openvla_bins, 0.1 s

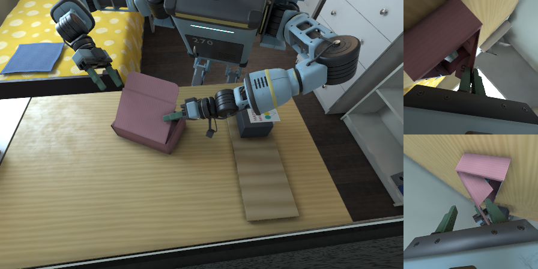R -323 -177 655, 52 84 18, 33 -38 86, 65. L -118 -56 643, -95 20 25, -25 4 -97, 6. Base. Camera 653, 2 -52 -86

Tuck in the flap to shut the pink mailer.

132 123 124 146 126 141 157 128 128 130 122 126 129 1 128 128 128
